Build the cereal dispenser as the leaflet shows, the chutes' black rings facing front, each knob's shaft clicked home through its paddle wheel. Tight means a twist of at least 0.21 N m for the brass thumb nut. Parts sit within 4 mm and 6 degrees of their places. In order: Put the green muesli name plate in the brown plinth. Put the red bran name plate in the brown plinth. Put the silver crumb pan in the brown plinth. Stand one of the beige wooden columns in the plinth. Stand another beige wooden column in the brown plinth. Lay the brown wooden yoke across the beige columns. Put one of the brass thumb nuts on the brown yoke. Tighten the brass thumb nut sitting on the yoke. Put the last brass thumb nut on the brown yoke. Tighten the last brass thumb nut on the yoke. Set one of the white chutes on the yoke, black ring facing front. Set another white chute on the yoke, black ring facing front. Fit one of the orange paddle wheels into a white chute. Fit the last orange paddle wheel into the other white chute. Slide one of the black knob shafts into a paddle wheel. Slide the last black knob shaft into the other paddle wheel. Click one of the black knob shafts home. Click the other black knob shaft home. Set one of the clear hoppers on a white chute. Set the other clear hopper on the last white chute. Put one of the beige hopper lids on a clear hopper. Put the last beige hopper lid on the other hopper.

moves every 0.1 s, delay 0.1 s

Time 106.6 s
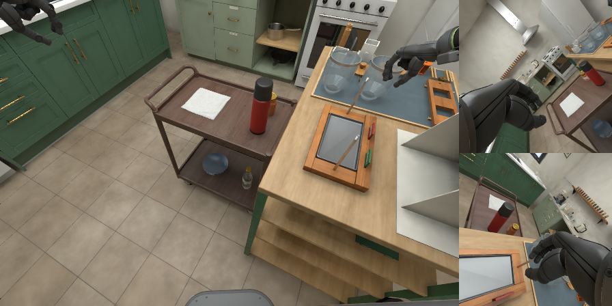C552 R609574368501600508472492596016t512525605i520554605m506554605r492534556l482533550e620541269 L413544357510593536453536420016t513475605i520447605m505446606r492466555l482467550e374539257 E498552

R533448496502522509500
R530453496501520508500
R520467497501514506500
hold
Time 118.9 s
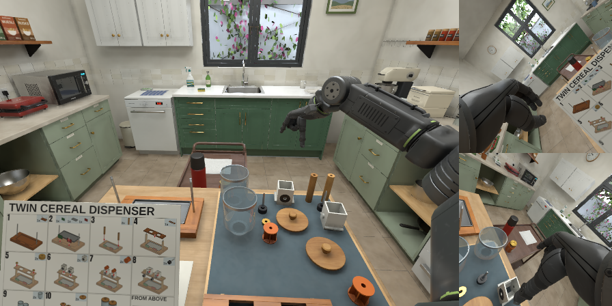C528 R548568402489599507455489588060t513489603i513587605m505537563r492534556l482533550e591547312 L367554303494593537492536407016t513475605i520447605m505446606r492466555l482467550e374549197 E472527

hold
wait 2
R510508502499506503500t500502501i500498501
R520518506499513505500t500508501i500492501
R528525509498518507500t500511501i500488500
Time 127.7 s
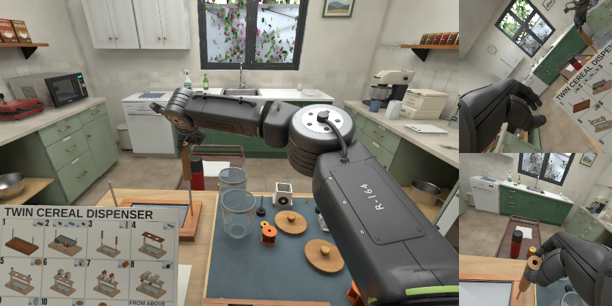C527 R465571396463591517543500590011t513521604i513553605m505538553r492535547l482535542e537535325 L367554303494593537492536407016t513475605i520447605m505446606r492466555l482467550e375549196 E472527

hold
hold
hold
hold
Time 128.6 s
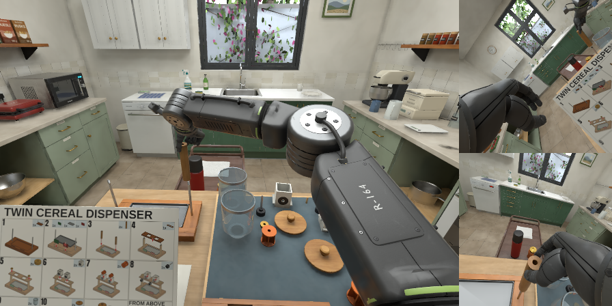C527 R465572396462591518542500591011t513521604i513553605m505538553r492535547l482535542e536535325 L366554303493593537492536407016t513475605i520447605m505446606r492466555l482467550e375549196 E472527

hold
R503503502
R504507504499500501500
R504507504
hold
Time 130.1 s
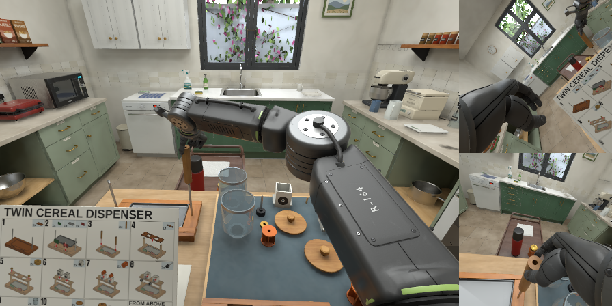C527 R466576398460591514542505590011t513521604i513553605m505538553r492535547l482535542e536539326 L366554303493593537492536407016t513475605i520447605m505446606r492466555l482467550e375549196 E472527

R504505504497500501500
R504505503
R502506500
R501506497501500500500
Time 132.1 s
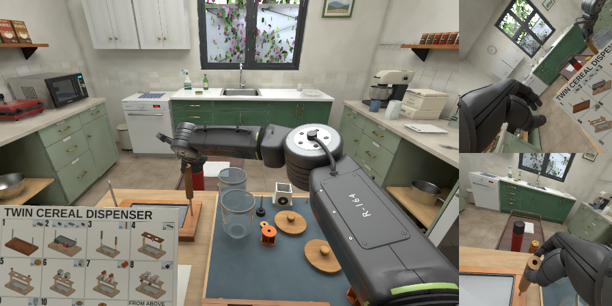C527 R465596397462591517542501591011t513521604i513553605m505538553r492535547l482535542e537546328 L366554303493593537492536407016t513475605i520447605m505446606r492466555l482467550e375549196 E472527

R502546498e494522503
R501543499e493519501
R501535499
R501526499
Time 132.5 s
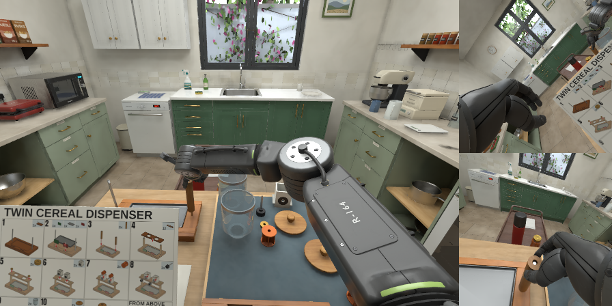C527 R465610397462591517542501591011t513521604i513553605m505538553r492535547l482535542e536552329 L366554303493593537492536407016t513475605i520447605m505446606r492466555l482467550e375549196 E472527

hold
R502507499
hold
hold
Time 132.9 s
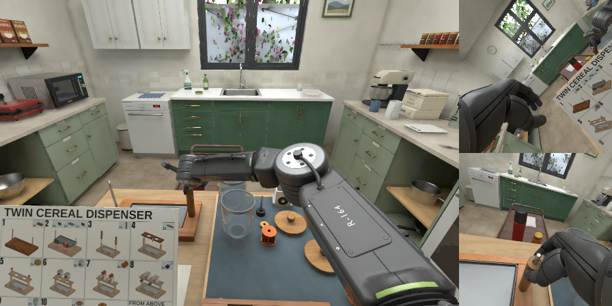C527 R465614397462591517542501591011t513521604i513553605m505538553r492535547l482535542e535554329 L366554303493593537492536407016t513475605i520447605m505446606r492466555l482467550e375549196 E472527

hold
Rt501516496i502486496
Rt501505499i501495499
Rt500499500i500501500
Rt500498500
Rt500498500i500501500
Rt500498500i500502500
Rt500495500i500507500m500500501r500500501l500500501
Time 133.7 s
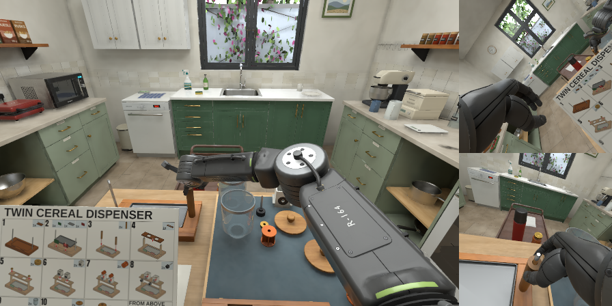C527 R465614397462591517542501591015t513519604i513555606m505538553r492535547l482535542e535554329 L366554303493593537492536407016t513475605i520447605m505446606r492466555l482467550e375549196 E472527

Rt500496500m500500502r500498503l501498502
Rt500499500m500498506r500499505l500499503
Rm500498506l501498504
Rm500499506r500500502l500499504
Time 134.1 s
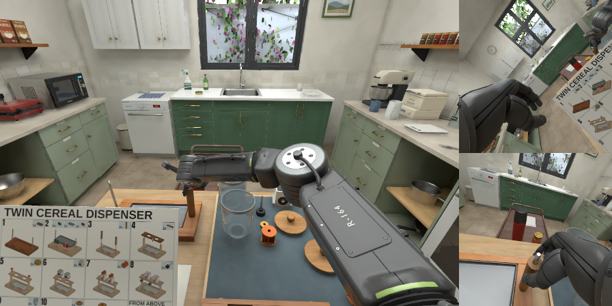C527 R465614397462591517542501591021t513515604i513562606m505537557r492534551l482534545e535554329 L366554303493593537492536407016t513475605i520447605m505446606r492466555l482467550e375549196 E472527

Rm500500504r500500502
Rl500500502
Rr500500502
Rl500500501
Rr500500502l500500501
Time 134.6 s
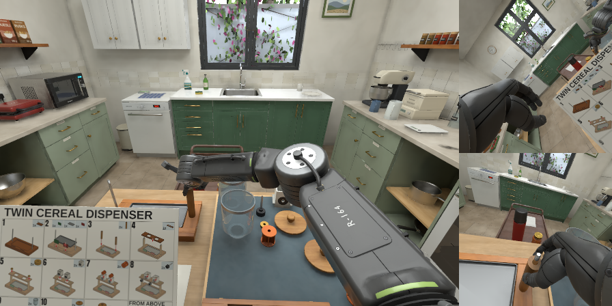C527 R465614397462591517542501591020t513516604i513562606m505536562r492534555l482532550e535554329 L366554303493593537492536407016t513475605i520447605m505446606r492466555l482467550e375549196 E472527

hold
R502497499
R506487497
R513475495
R522465496500501500500
R532461499500503500500
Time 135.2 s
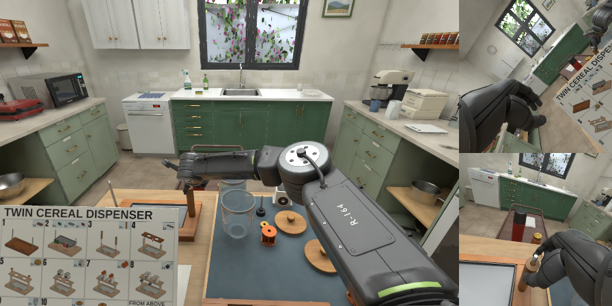C527 R468609396462591517542501591020t513516604i513562606m505536562r492534556l482532550e540551329 L366554303494593537492536407016t513475605i520447605m505446606r492466555l482467550e375549196 E472527

R543462505499506500500e532480497
R552467510499509500500e534483496
R559476513499511500500e535489496
R564486513499512500500e538495495
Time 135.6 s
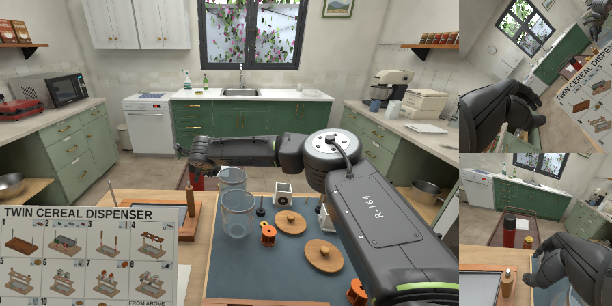C527 R481598398463591519549501587020t513516604i513562606m505536562r492534556l482532550e551545328 L366554303494593537492536407016t513475605i520447605m505446606r492466555l482467550e375549196 E472527

R567496512500512500500e539499494
R568504510500513500500e539503493
R569510507500513500500e538505492
R567515505500513500500
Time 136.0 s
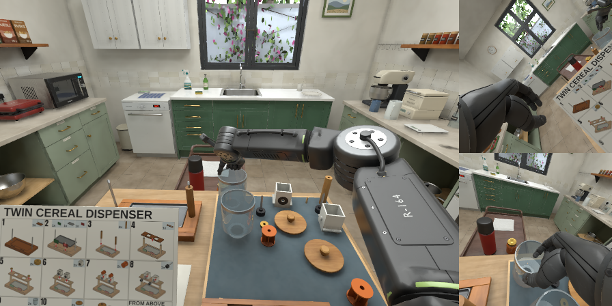C527 R501596402466591524560502580020t513516604i513562606m505536562r492534556l482532550e564545326 L366554303494593537492536407016t513475605i520447605m505446606r492466555l482467550e375549196 E472527

R565522503501512500500
R561529501501512499500
R558537499501511499500
R553540498500510499500
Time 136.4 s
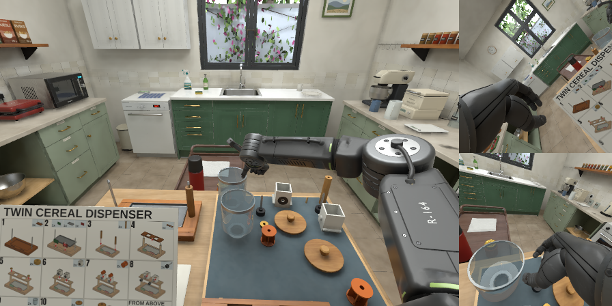C527 R522604404469591529570501571020t513516604i513562606m505536562r492534556l482532550e575549323 L366554303493593537492536407016t513475605i520447605m505446606r492466555l482467550e375549196 E472527

R537530498500507500500
R521517498
Re500499500
hold
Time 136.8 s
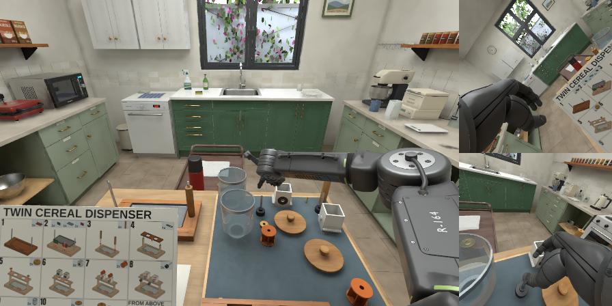C527 R533613403472591531575501566020t513516604i513562606m505536562r492534556l482532550e579553321 L366554303493593537492536407016t513475605i520447605m505446606r492466555l482467550e375549196 E472527

hold
hold
hold
R501499499
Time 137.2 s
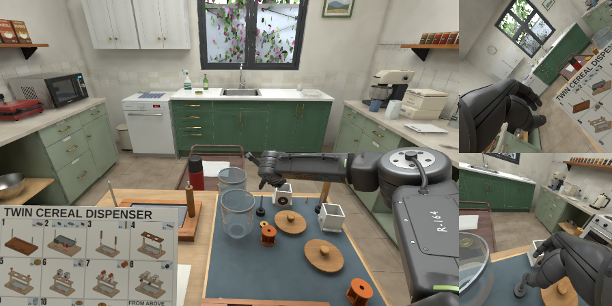C527 R533613403472591531575501566020t513516604i513562606m505536562r492534556l482532550e579552321 L366554303493593537492536407016t513475605i520447605m505446606r492466555l482467550e375549196 E472527

R501495499e498496501 L501494499e500495502
R501486499e498489501 L501486499e500487502
R501477499e499481501 L501477499e500480503
R501470499e499475501 L501470498e500474503
R501469498e499473501 L501469498e500472503
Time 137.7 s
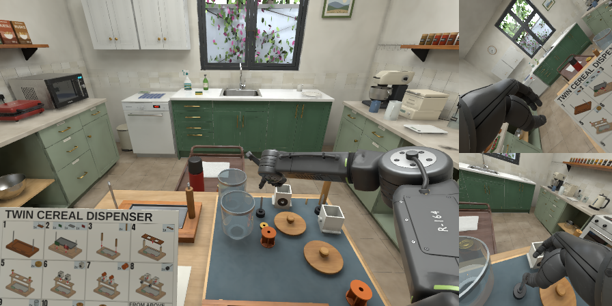C527 R533612403472591531575501566020t513516604i513562606m505536562r492534556l482532550e579551321 L366553303493593537492536407016t513475605i520447605m505446606r492466555l482467550e375547196 E472527

R500471498e498473501 L501471499e500472502
R500473499e498474501 L501473499e500473502
R500474499e497475501 L500474499e499474502
R500478499e497475502 L500478499e500475500
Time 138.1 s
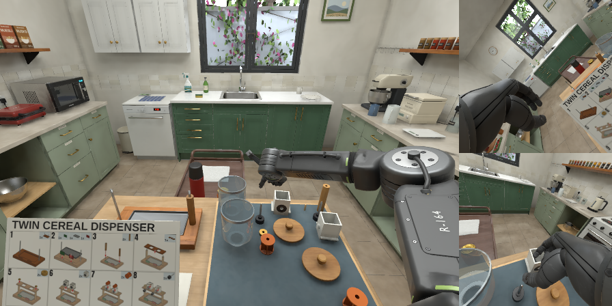C527 R533611403472591531575501566020t513516604i513562606m505536562r492534556l482532550e579550321 L366552303493593537492536407016t513475605i520447605m505446606r492466555l482467550e375547196 E472527

R501486499 Le500481499
hold
hold
hold
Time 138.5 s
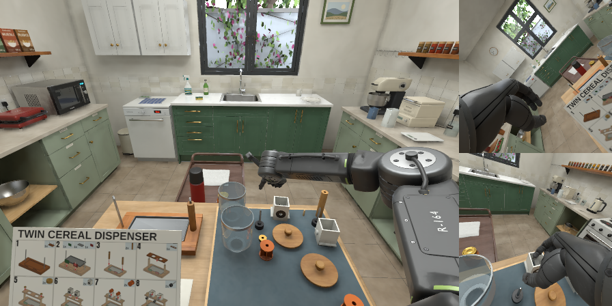C527 R533613403472591531575501566020t513516604i513562606m505536562r492534556l482532550e579552321 L366554303493593537492536407016t513475605i520447605m505446606r492466555l482467550e375548196 E472527

hold
R521502502500504500500t500497500i500503500
R542505504501508500500t500495500i500505500
R560508506501511499500
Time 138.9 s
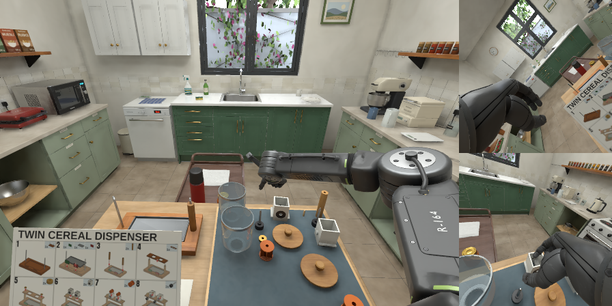C527 R536614404473591532577501564023t513515604i513564606m505536562r492534556l482532550e581553320 L366554303493593537492536407016t513475605i520447605m505446606r492466555l482467550e375548196 E472527

R566509507501512499500
R568510507500513499500
R568510507500513500500 L501499499
R568509508500513500500
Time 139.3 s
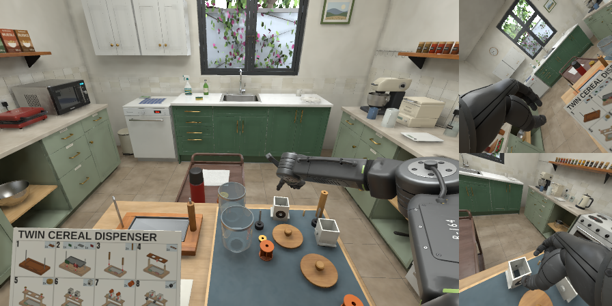C527 R557617406478591535584500554028t513511604i513567606m505536562r492534556l482532550e587556316 L366554303493593537492536407016t513475605i520447605m505446606r492466555l482467550e375548196 E472527

R568509508501513500500
R569509507501513499500
R568510507501513499500
R568509507500513499500
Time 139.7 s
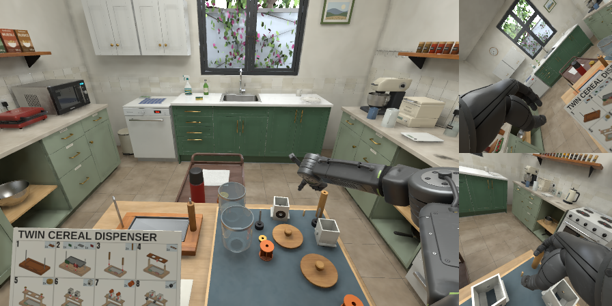C527 R579620409483591538591500541028t513511604i513567606m505536562r492534556l482532550e591559314 L366554303493593537492536407016t513475605i520447605m505446606r492466555l482467550e375548196 E472527

R564509507500512500500
R547505505501509500500
hold
hold
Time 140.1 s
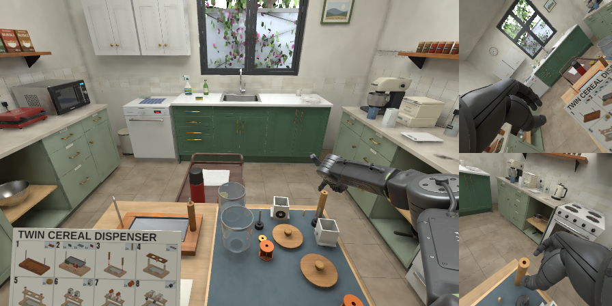C527 R597623411487591540595500530028t513511604i513567606m505536562r492534556l482532550e590561314 L366554303493593537492536407016t513475605i520447605m505446606r492466555l482467550e375548196 E472527

R503499499
hold
hold
R498511503
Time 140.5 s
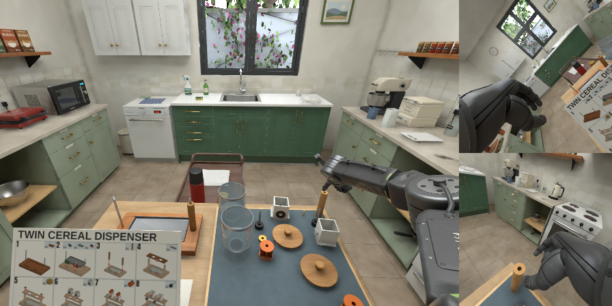C527 R599623412488590541596500529028t513511604i513567606m505536562r492534556l482532550e590562314 L366554303493593537492536407016t513475605i520447605m505446606r492466555l482467550e375548196 E472527

R497522508
R496528511
R495528512
R496523509500500499500
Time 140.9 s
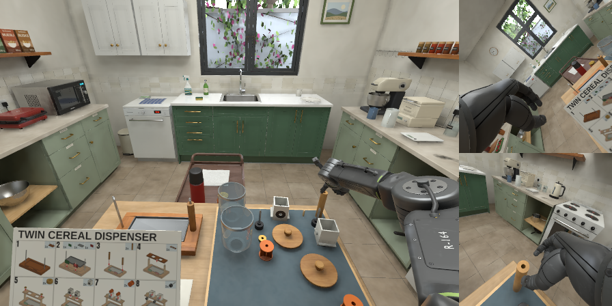C527 R598630414488590541596500529028t513511604i513567606m505536562r492534556l482532550e584566318 L366554303493593537492536407016t513475605i520447605m505446606r492466555l482467550e375548196 E472527

R497518506
R498510503
R499504501500500500500
hold
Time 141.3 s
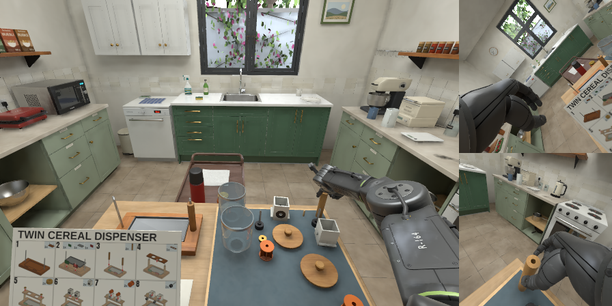C527 R597635417488591541596499529028t513511604i513567606m505536562r492534556l482532550e579570321 L366554303493593537492536407016t513475605i520447605m505446606r492466555l482467550e375548196 E472527

hold
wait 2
R500499498
Rt500504500i500497500
R500499498t500506500i500495500
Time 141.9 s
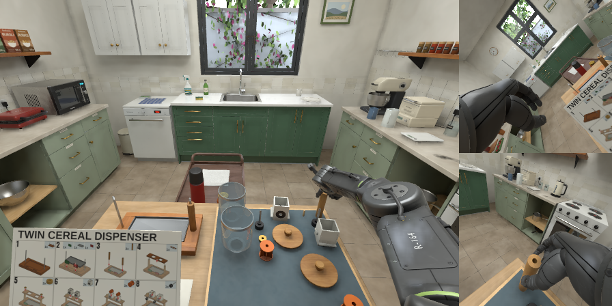C527 R597636417488591540596499529027t513512604i513567606m505536562r492534556l482532550e579570321 L366554303493593537492536407016t513475605i520447605m505446606r492466555l482467550e375548196 E472527

Rt500506500i500495500
Rt500505500i500493500
Rt500504500i500493500
Rt500504500i500493500
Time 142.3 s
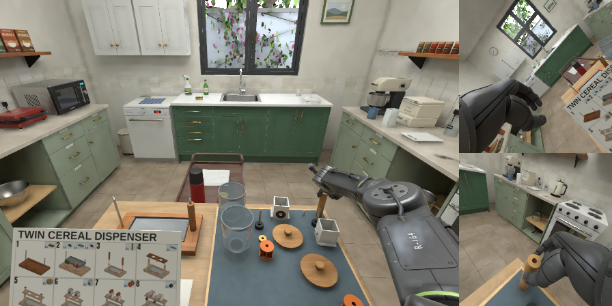C527 R597636417488591540596499529016t513519605i513559606m505536562r492534556l482532550e579570321 L366554303493593537492536407016t513475605i520447605m505446606r492466555l482467550e375548196 E472527

Rt500504500i500493500
Rt499504500i500493500
Rt500504499i501494498
Rt501511497i502487495m500500498r500500498l500501498
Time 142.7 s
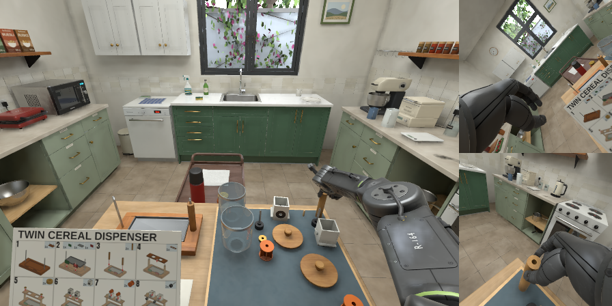C527 R597636417488591540596499529012t513520605i513554606m505536562r492534556l482532550e579570321 L366554303493593537492536407016t513475605i520447605m505446606r492466555l482467550e375548196 E472527

Rt502519494i503482492m500500497l501500498
Rt502521493i503482493r500500497l501501498
Rm500500497l501500498
Rt502520494i503482494r499500498
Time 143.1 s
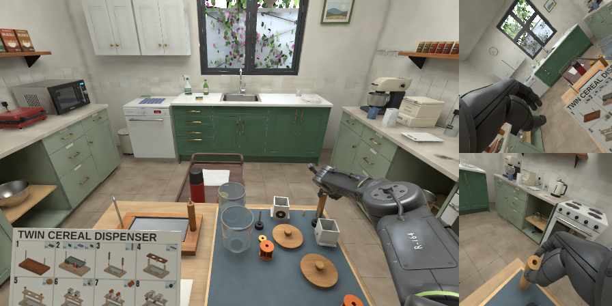C527 R597636417488591540596499529010t513522604i513553605m505536559r492534553l483533547e579570321 L366554303493593537492536407016t513475605i520447605m505446606r492466555l482467550e375548196 E472527

Ri503481493m500500497r499500498l500500498
Rr500500498l500500498
hold
Rm500500498r500500498l500500498
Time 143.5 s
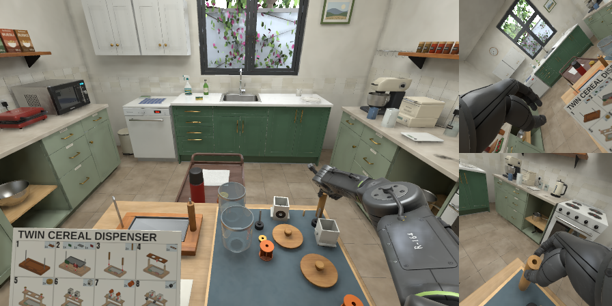C527 R597636417488591540596499529010t513522604i514553605m505536556r492534551l482533545e579570321 L366554303493593537492536407016t513475605i520447605m505446606r492466555l482467550e375548196 E472527

hold
hold
Rm500501499r500501498l500501499
hold
R499498498
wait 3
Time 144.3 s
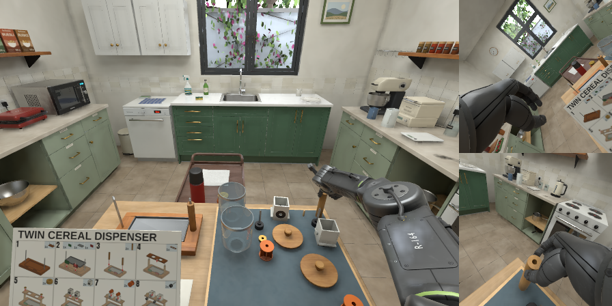C527 R597636417488591540596499529011t513522604i514553605m505537553r492535548l482534543e579570321 L366554303493593537492536407016t513475605i520447605m505446606r492466555l482467550e375548196 E472527

R500487498e502490500
R500475498
R498463497500499500500
R494457496500498500500t504519494m500501499r500501499l500501500
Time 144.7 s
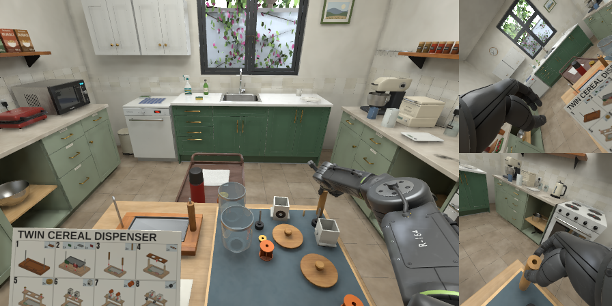C527 R597630417488591540596499529011t513522604i514553605m505537553r492535548l482534543e581565320 L366554303493593537492536407016t513475605i520447605m505446606r492466555l482467550e375548196 E472527

R483451495500494500500
R472447493500490500500
R464444492500487500500
R460443491500485500500
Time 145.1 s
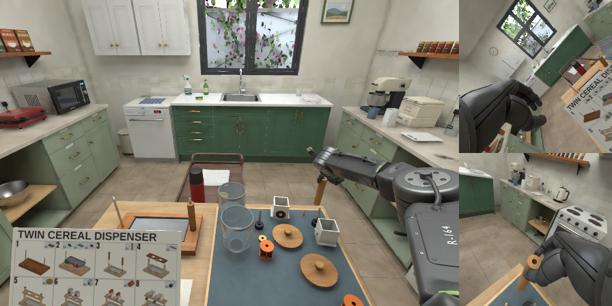C527 R589614415485591539593499537011t515522604i514553605m505538553r492536547l482535543e588558316 L366554303493593537492536407016t513475605i520447605m505446606r492466555l482467550e375548196 E472527

R459443490500484500500e512479490
R459443490500484501500
R459443490500484501500
R460446491500485501500
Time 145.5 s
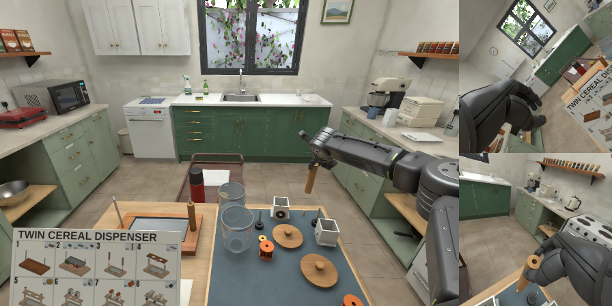C527 R576596413478591536585500552011t515522604i514553605m505538553r492536547l482535543e592552313 L366554303493593537492536407016t513475605i520447605m505446606r492466555l482467550e375548196 E472527

R471461493500489500500t501519494
R483477495
hold
hold
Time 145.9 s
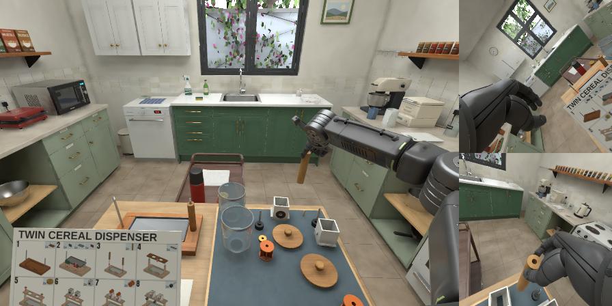C527 R569587412475591534580499560011t515522604i514553605m505538553r492536547l482535543e592550312 L366554303493593537492536407016t513475605i520447605m505446606r492466555l482467550e375548196 E472527

hold
hold
B500500501
B503503508
B509509520
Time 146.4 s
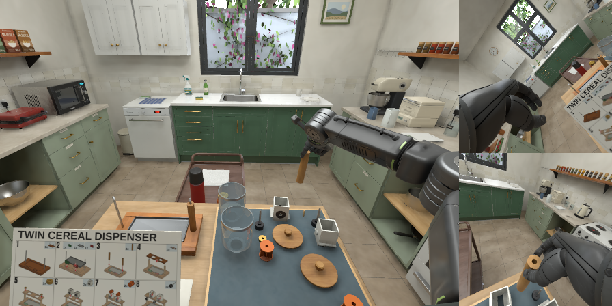C527 R568587411475591534580500560011t515522604i514553605m505538553r492536547l482535543e591550313 L366554303493593537492536407016t513475605i520447605m505446606r492466555l482467550e374548195 E472527

B514516535
B519522548
B523527558
B526531565
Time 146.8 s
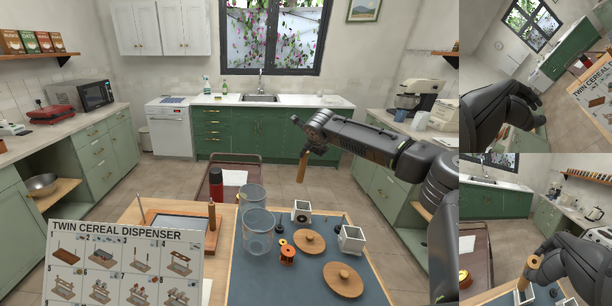C527 R567587412475591534580500560011t515522604i514553605m505538553r492536547l482535543e585550315 L365554303493593537492536407016t513475605i520447605m505446606r492466555l482467550e371548193 E472527

B527533570
B528533572
B527532570
B525529565
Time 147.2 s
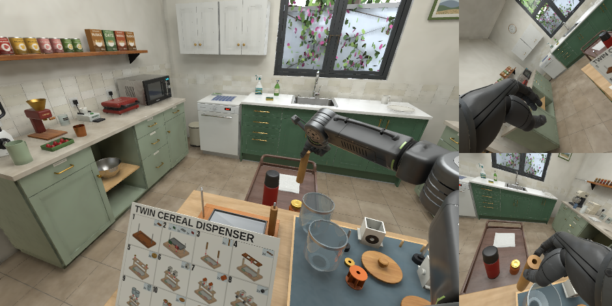C527 R569587411475591534580500560011t515522604i514553605m505538553r492536547l482535543e587550314 L366554302493593537492536407016t513475605i520447605m505446606r492466555l482467550e373548192 E472527

B522526557
R502499498 B518521547
B513515534
Rt500519494 B508509519
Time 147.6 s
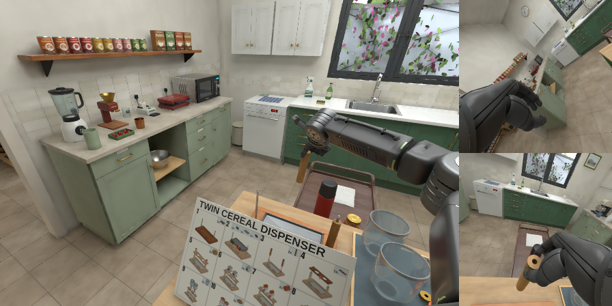C527 R569586411475591534580499560011t515522604i514553605m505538553r492536547l482535543e592550312 L367555302494593537492536407016t513475605i520447605m505446606r492466555l482467550e376548194 E472527

hold
hold
hold
hold
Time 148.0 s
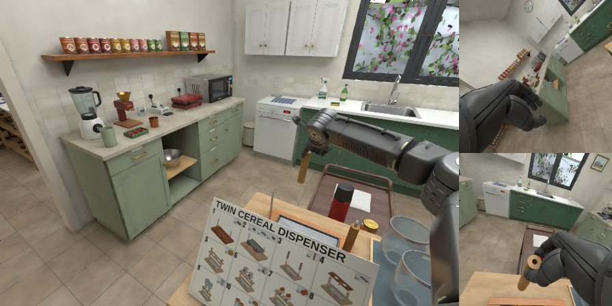C527 R569587411475591534580500560011t513522604i514553605m505538553r492536547l482535543e592550312 L367554302493593537492536407016t513475605i520447605m505446606r492466555l482467550e375548196 E472527

hold
hold
hold
hold
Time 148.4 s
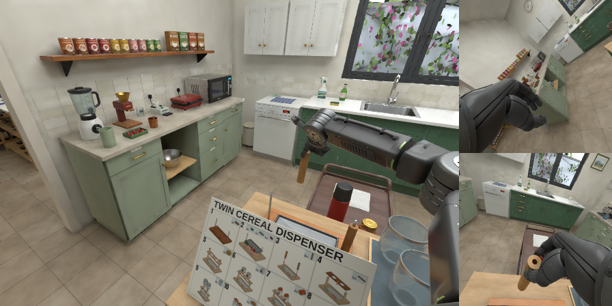C527 R569587412475591534580499560011t513522604i514553605m505538553r492536547l482535543e592550312 L366554303493593537492536407016t513475605i520447605m505446606r492466555l482467550e375548196 E472527

hold
hold
hold
Rt503519494
